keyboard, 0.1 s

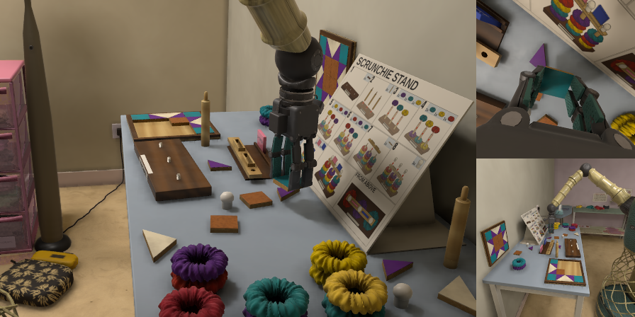R 117 406 980, 1 100 0, 51 0 -86, 49. Base. Camera 474, 1 36 93, 100 -3 0

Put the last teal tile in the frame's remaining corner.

> a17 r1 w23 e1 x4
